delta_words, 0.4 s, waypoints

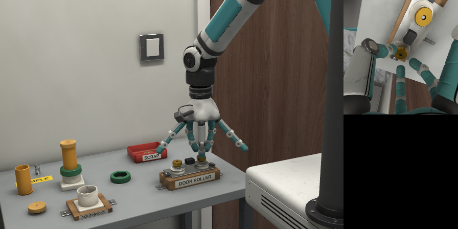R 68 414 1113, 0 100 0, 3 0 100, 33, tips 0 -25 146, 112 -37 129, 14 20 146, -14 20 146, -113 -37 129. Base. Camera 499, -1 27 96, 100 3 0

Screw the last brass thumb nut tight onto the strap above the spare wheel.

R down 4 ccw 40 open 1t500500500i500500500m500500500r500500500l500500500 B500500500
